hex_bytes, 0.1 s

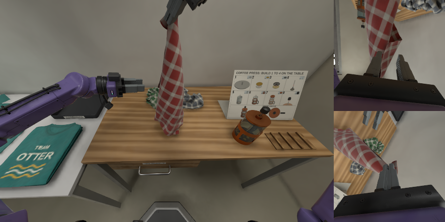R 12 32 388, -37 71 60, -64 -66 39, 2. L -111 253 406, 93 19 33, -33 0 94, 38. Base. Head 0 45. Camera 1404, 0 71 71, 100 0 0

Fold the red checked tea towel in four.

800800800800800800FC17EC7E285D7A38087F0994800800800800800
